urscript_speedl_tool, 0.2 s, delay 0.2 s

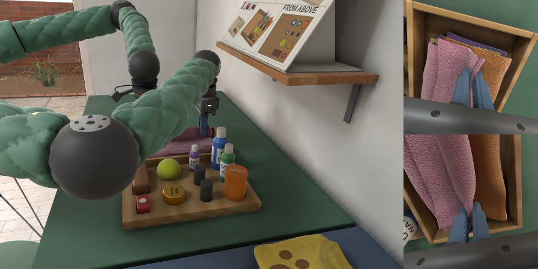R 18 382 809, 0 100 0, -25 0 97, 8. L -151 382 766, 0 100 0, -25 0 97, 7. Base. Camera 460, 2 44 90, 100 -4 0

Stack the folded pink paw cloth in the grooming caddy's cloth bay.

speedl(in_tool([-0.001, -0.001, 0.003, 0.00, 0.00, 0.00]), a=5) # right
rq_move(244) # right
speedl(in_tool([0.000, 0.000, 0.000, 0.00, 0.00, 0.00]), a=5) # left
rq_move(245) # left
set_base([0.000, 0.000, 0.00])
